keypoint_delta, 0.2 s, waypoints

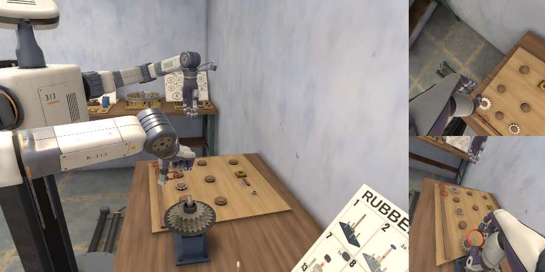R -90 347 579, -12 98 14, 43 -7 90, 23, tips 16 21 107, 16 73 108, 6 44 67, -10 42 59, -22 40 53. L -48 287 1049, -2 74 -68, -3 -68 -74, 31, tips 24 -57 117, 21 -103 125, 4 -103 125, -12 -104 122, -28 -102 103. Base. Camera 526, 0 36 93, 100 0 0

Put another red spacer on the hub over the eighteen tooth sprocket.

R534492457499497522493500491t500504499i500496499m500500500r500500500l500500500 L500500500500504503500498496t500500500i500500500m500500500r500500500l500500500 B500500500
